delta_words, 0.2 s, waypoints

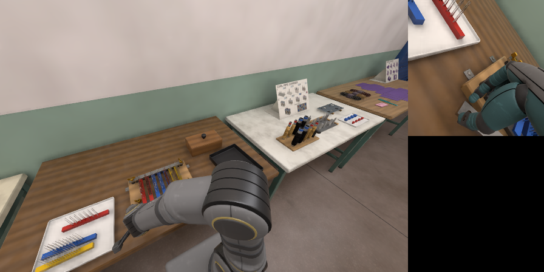R -255 605 234, 0 100 0, -68 0 73, 10, tips 13 23 105, 13 55 106, 6 37 53. Base. Head -26 38. Camera 652, 0 62 78, 100 0 0

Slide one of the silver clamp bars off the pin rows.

R left 4 up 23 away 6 open 7t500495500i500505500m500499503 B500500500
